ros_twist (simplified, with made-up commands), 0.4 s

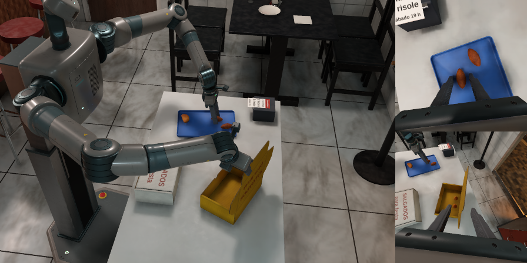R 769 -131 342, 14 51 -85, 96 -27 0, 60. L 532 467 19, 21 2 -98, 12 -99 0, 49. Base. Camera 910 -1072 1371, -22 70 -67, 95 30 0

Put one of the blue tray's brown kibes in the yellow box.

right_twist: {linear: {x: 0.000, y: 0.000, z: 0.000}, angular: {x: 0.00, y: 0.00, z: 0.00}}
right_gripper: {position: 0.060}
left_twist: {linear: {x: -0.001, y: 0.000, z: 0.001}, angular: {x: 0.01, y: 0.00, z: 0.00}}
left_gripper: {position: 0.033}
cmd_vel: {linear: {x: 0.000, y: 0.000}, angular: {z: 0.000}}
